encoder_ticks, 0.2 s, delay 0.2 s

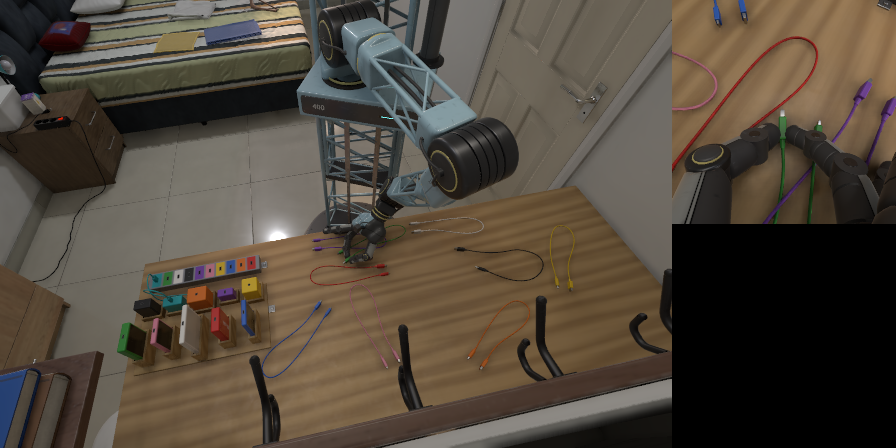R joints -41 86 7 133 -127 64 -51, 354 87 23, 52 -38 -76, -56 -83 3, 3, tips 0 -16 176, 30 123 159, 0 10 178, -30 119 162. Torso joints 726. Camera 904 252 1016, -54 -21 -81, -31 95 -4
1583,3032,2124,3564,601,2775,1472,3,0,-16,176,30,123,159,0,10,178,-30,119,162,726

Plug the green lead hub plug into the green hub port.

1584,3033,2123,3561,605,2767,1464,0,0,15,158,30,110,168,0,-35,145,-30,110,169,726
